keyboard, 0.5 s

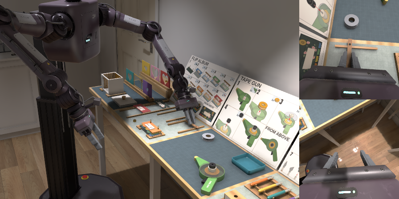R -191 626 1116, 50 87 2, 4 0 -100, 71. L 216 745 1529, 27 79 -55, -90 0 -44, 13. Camera 771, 0 38 93, 100 0 0

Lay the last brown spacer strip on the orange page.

L> r36 x2
